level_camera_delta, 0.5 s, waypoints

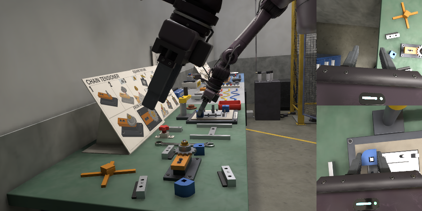R 179 273 1215, -47 87 16, 32 0 95, 33. L -8 66 425, -47 87 15, 31 0 95, 48. Base. Camera 319, -1 18 98, 100 8 0

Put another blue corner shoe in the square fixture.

R500501500500500500515 L500500500 B500500500
